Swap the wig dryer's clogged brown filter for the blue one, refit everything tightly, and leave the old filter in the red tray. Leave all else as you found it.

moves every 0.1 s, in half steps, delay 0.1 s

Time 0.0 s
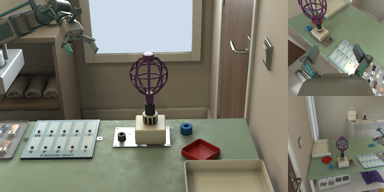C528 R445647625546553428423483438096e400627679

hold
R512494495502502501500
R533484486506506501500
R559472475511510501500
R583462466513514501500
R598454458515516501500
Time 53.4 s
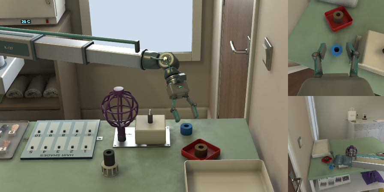C528 R536704601524564427405500469060e500668653

R498552499
R498556499
R498546499
R500528500
hold
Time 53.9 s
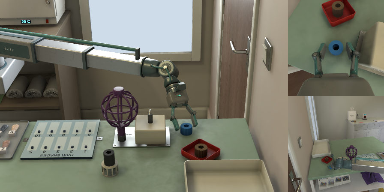C528 R536713601524564427405500469060e499676653

hold
R499500502500500500460
R500500500500500500460
R500500500500500500460
R500500500
R500500500500500500460
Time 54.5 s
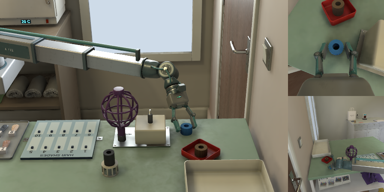C528 R536714601524564427405500469047e499677653

R500500500500500500460
R500500500500500500490
R500500500500500500490
R500500500500500500490
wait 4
R500476500
R498452499500502500500
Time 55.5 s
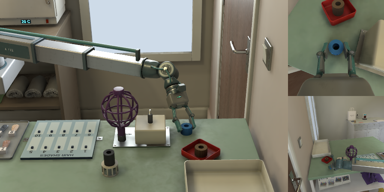C528 R536714601524564427405500469042e499677653

R494430499500514500500
R488426498500528500500
R478426495500540500500
R467426493500544500500
R455432491500546500500
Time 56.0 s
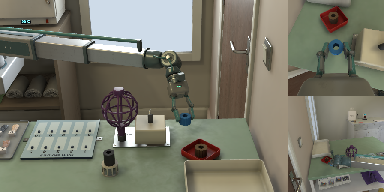C528 R534701601515564425402500481042e503666653

R447436489500546500500
R439444487499546502500
R434450487499546502500
R430456487500546500500
R426462485500546500500
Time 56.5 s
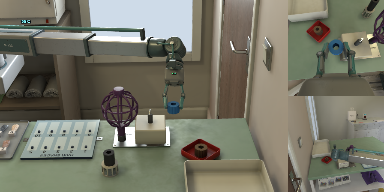C528 R523688598489564424401500514042e506654652

R425470484500546500500
R426476485499544502500
R436488488499538502500
R450500491500530500500
R469504494500518500500
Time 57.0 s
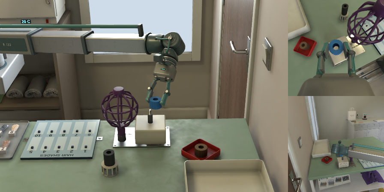C528 R507682595466564431411500545042e504648645

hold
hold
hold
hold
R500516500
R500530500
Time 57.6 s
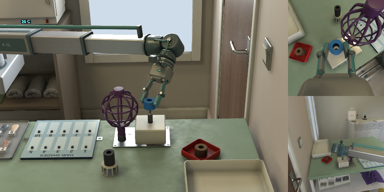C528 R503682595460564434415500552042e504649643

R500544500
R501548498
R500550500
R500548500
R500542500
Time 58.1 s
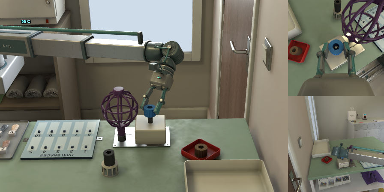C528 R503691594460564434415500552042e504656643

R500540500
R499538497
R497534496
R497524496
hold
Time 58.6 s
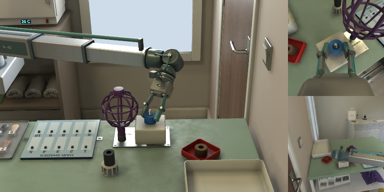C528 R503698594460564434415500552042e504663643

R497516496503502499500
hold
hold
hold
R499510497
R501504498503500499511
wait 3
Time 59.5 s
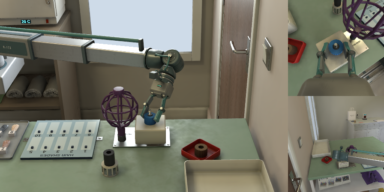C528 R503698594460564435415500552044e504663643

hold
hold
R500494500
R500474500
R501448498
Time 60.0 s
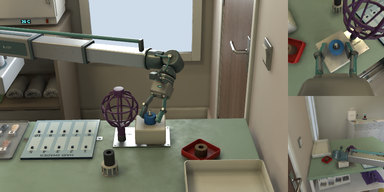C528 R503698594460565435415500552053e504662642

R514422483507498495500
R528410461517496489500
R531412430527492483500
R523424408533490482500
R500446388536490481500
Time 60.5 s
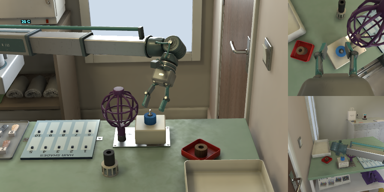C528 R507683589465572440414500550053e505645635

R480468379536490481500
R458492377536490481500
R445508381535490483500
R432522387535490483500
R423534396535488483500
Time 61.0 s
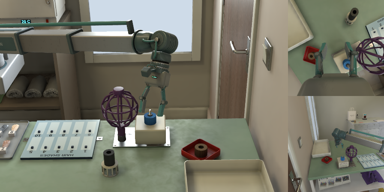C528 R502677564480589459410500544053e494631602

R414542407536488483500
R406548419536490483500
R398552437535490485500
R393554457535490485500
R404548484532492488500
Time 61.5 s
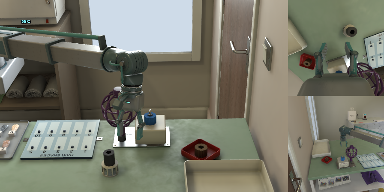C528 R484686544493598483407500537053e471634572

R421538502525494491500
R450524512516496495500
hold
hold
hold
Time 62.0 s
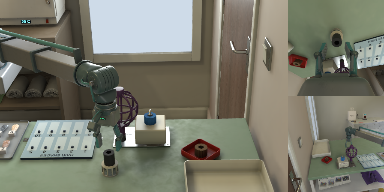C528 R469693543500600500405500532053e453640563

hold
R498522499
R498542499500498500500
R498554499
R500548500
R499534502
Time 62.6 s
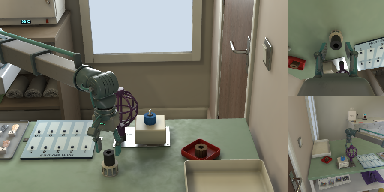C528 R468698543500600500405500531053e453644563

hold
hold
R500500500500500500460
R500500500500500500460
R500500500500500500460
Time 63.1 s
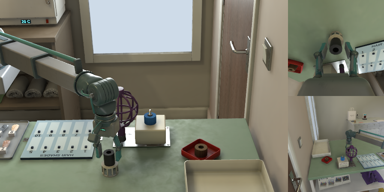C528 R468703544500600500405500531053e453648563

R500500500500500500460
R500498500500500500463
hold
hold
R500500500
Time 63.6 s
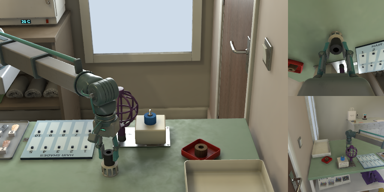C528 R468703544500600500405500531034e453648563

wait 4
R501474498
R504446500
R523412504
R542396511500496500500
R560390528500492500500
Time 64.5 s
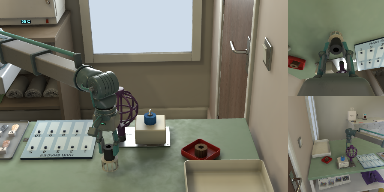C528 R469695544500600500405500531034e454642563

R566392545500486500500
R570398564500482500500
R571408575500478500500
R572416585500472500500
R572426594500466500500
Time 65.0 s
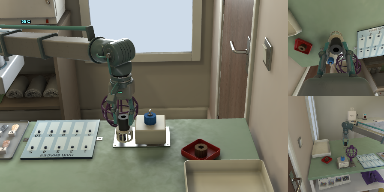C528 R483673553500600500402500521034e467621571

R570436600500460500500
R568448606500456500500
R562466607500454500500
R553484607501454498500
R541512600503452499500
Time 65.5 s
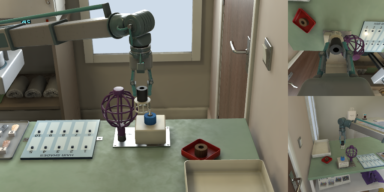C528 R498660575500600499400500493034e480610591

R527536588502452501500
R511558568500454500500
R497570546500458500500
R493572526500470500500
R496566511500482500500
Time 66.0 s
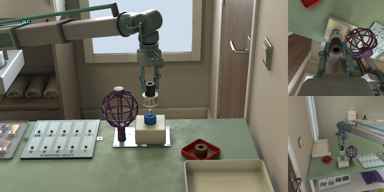C528 R503667592500600500409500459034e484617607

R498546504
hold
hold
hold
R502512501
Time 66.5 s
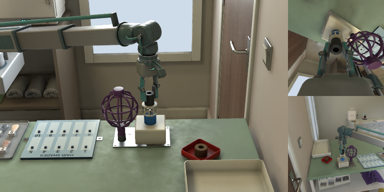C528 R503676594500600500412500452034e483625608

R502524501
R502532501
R502536501
R500536500
R500534500
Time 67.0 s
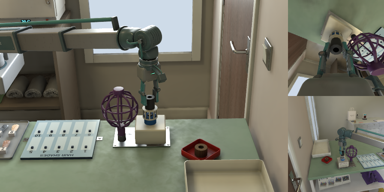C528 R503681594500600500412500452034e483629608

R500524500
hold
hold
R500504500500546500500
R500504500500594500500
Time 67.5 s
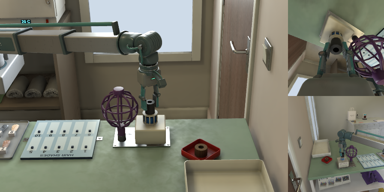C528 R503685594500600500412500452034e483633608

R500504500500628500500
R500504500500640500500
R500504500500642500500
R500504500500644500500
R500504500500644500500
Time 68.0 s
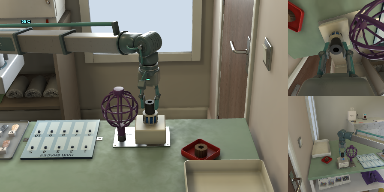C528 R503685594500600500405500532034e483633608

R500504500500644500500
R500504500500644500500
R500504500500644500500
R500504500500644500500
R500504500500644500500
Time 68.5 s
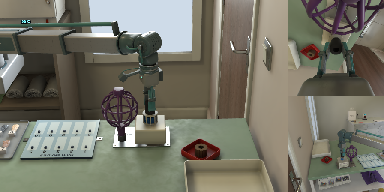C528 R503685594500600500481500598034e483633608

R500504500500644500500
R501504498500644500500
R501504498500644500500
R501504498500644500500
R501504498500644500500
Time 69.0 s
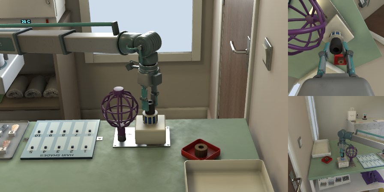C528 R503685594500600500575500566034e483633608

R501504498500644500500
R501504498500644500500
R501504498500644500500
R501504498500644500500
R501504498500644500500
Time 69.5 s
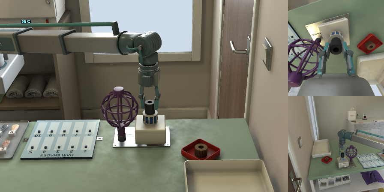C528 R503685594500600500595500468034e483633609

R500504500500644500500
R500504500500644500500
R500504500500644500500
R500504500500638500500
R500504500500606500500
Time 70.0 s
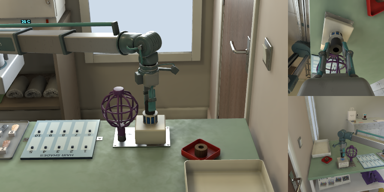C528 R503685594500600500519500402034e483633609

R500504500500568500510
R500504500500532500508
R500504500500514500500
hold
hold
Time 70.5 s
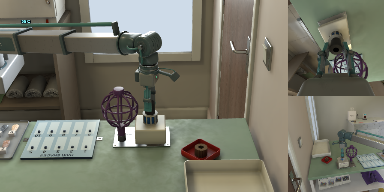C528 R503686594500600500470500405043e483633609

hold
hold
hold
R500500500500454500500
R500500500500408500500
R500500500500374500500
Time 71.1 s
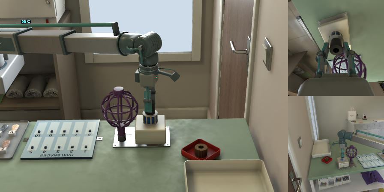C528 R503686594500600500482500402042e483633609

R500500500500364500500
R500500500500362500500
R500500500500360500500
R500500500500360500500
R500500500500360500500
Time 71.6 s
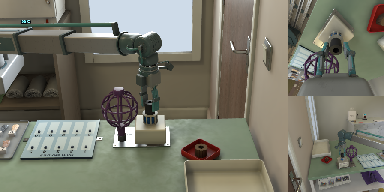C528 R503686594500600500573500432042e483633609

R500500500500360500500
R498500499500360500500
R498500499500360500500
R500500500499360502500
R500500500499360502500
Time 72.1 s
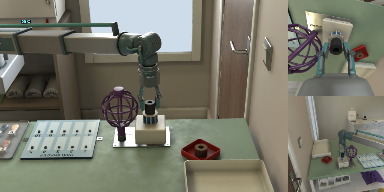C528 R503686594500600500596500527042e483633608

R502500501500360500500
R500500500500360500500
R500500500500360500500
R500500500500360500500
R500500500500360500500
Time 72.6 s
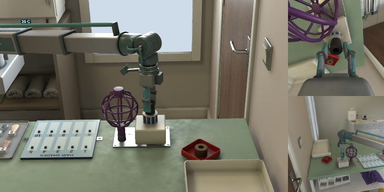C528 R503686594500600500526500596042e483633609

R500500500500360500500
R500500500500360500500
R500500500500360500500
R500500500500360500500
R500500500500360500500
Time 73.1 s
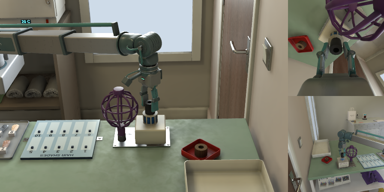C528 R503686594500600500431500572042e483633608

R500500500500360500500
R500500500500360500500
R500500500500360500500
R500500500500360500500
R500502500500368500500
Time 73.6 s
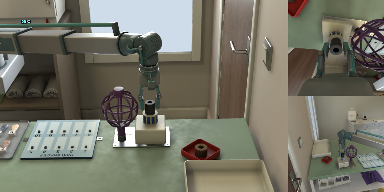C528 R503686594500600500402500478042e483633608

R500502500500406500500
R500500500500448500500
hold
R500500500500496500460
R500500500500500500460
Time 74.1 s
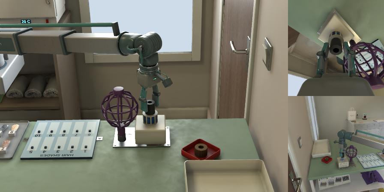C528 R503686594500600500427500432042e483633608

R500500500500500500460
R500500500500500500460
hold
hold
hold
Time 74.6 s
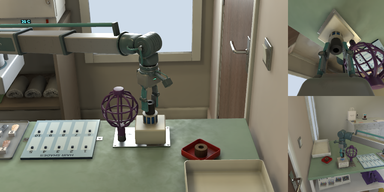C528 R503686594500600500427500432035e483634608

hold
R500500500500548500500
R500500500500594500500
R500500500500628500500
R500500500500638500500
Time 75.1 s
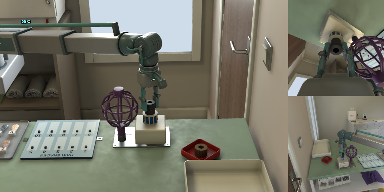C528 R503686594500600500409500459034e483634608

R500500500500640500500
R500500500500642500500
R500500500500642500500
R500500500500642500500
R500500500500642500500
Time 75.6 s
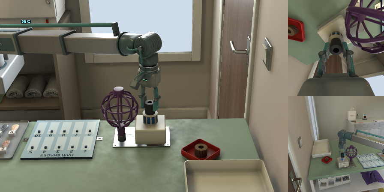C528 R503686594500600500418500557034e483634608

R500500500500642500500
R500500500500642500500
R500500500500644500500
R500500500499644502500
R500500500499642502500
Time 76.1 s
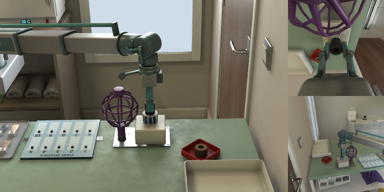C528 R503686594500600500508500600034e483634608

R500500500500642500500
R500500500500642500500
R500500500500642500500
R500500500500642500500
R500500500500642500500
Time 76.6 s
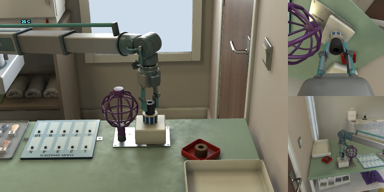C528 R503686594500600500590500543034e483634608

R500500500500644500500
R500500500500644500500
R500500500500642500500
R500500500500642500500
R500500500500642500500
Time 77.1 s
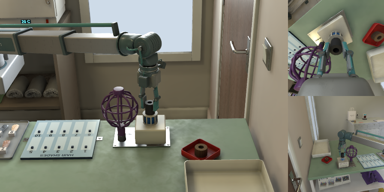C528 R503686594500600500582500443034e483634609

R500500500500642500500
R500500500500642500500
R500500500500642500500
R500500500500636500500
R500500500500604500500
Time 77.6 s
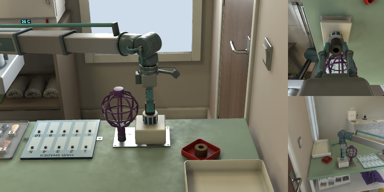C528 R503686594500600500493500400034e483634609

R500500500500566500510
R500500500500532500507
hold
hold
hold
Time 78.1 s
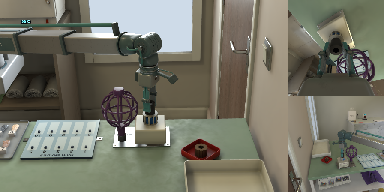C528 R503686594500600500455500411034e483634609

hold
hold
hold
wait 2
R500500500500454500500
R500500500500408500500
